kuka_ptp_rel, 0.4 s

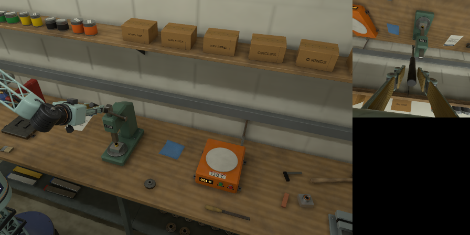R joints -5 23 108 -110 -67 54, 709 353 1440, 1 87 -50, -100 1 0, 46. Torso joints 280. Base. Camera 1433 -532 2274, -24 72 -64, 95 31 0

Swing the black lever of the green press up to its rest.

PTP_REL {A1 -0.01, A2 0.06, A3 -0.05, A4 -0.01, A5 0.02, A6 0.06}
GRIP(0.1)
